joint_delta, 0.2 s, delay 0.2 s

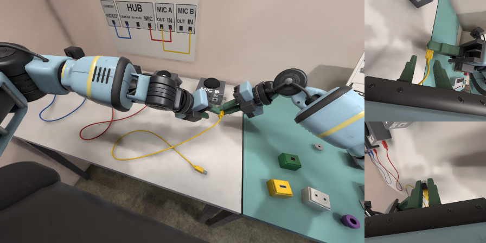R joints 104 25 -67 78 -78 66 -136, 604 -8 86, 0 72 -69, 0 -69 -72, 12. L joints 128 40 -104 116 54 -35 111, 556 29 106, 50 -61 -61, 0 -71 70, 36. Torso joints 336. Base. Camera 212 24 435, 63 20 -75, 31 -95 0

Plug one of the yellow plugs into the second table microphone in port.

R500501499501500500501488 L485467508474488488512500 B500500500
